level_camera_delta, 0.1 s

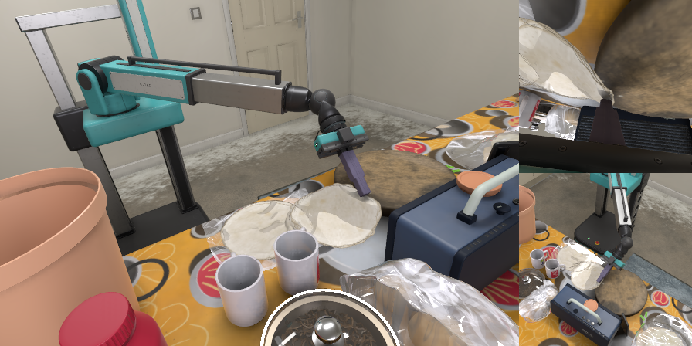R 204 445 634, 24 64 -73, 95 0 31, 0. Camera 1246, -6 50 87, 99 12 0

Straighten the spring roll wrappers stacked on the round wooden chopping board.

R507506501500500500501
